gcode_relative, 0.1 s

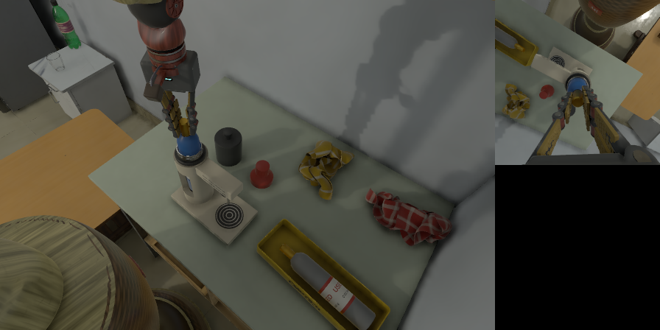R 453 94 306, 2 1 -100, -60 80 0, 20. Camera 219 -325 801, 42 40 -81, 71 -71 2

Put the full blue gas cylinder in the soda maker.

G91 G1 X-0.3 Y-0.1 Z-11.4 A0.0 B0.0 C0.0 S0.0
